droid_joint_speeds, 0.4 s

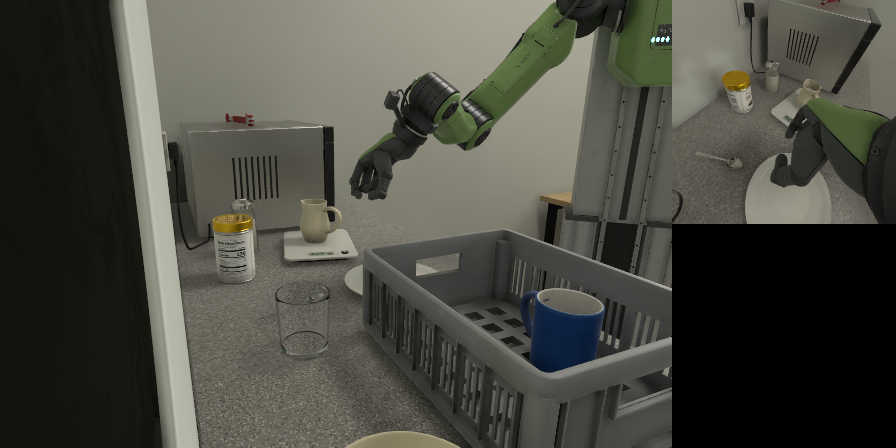R joints 18 37 89 -106 124, 485 -515 174, 39 -13 -91, -59 -79 -14, 17, tips 17 24 107, 17 70 108, 6 43 74, -10 40 66. Torso joints 913. Camera 1246 -238 362, -88 -39 -27, -40 92 -1

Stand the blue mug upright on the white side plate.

[-0.06, -0.15, 0.24, 0.22, -0.50, 0.82, 0.000, 0.000, 0.000, 0.000, 0.000, 0.000, 0.000, 0.000, 0.000, 0.000, 0.000, 0.000, 0.000]
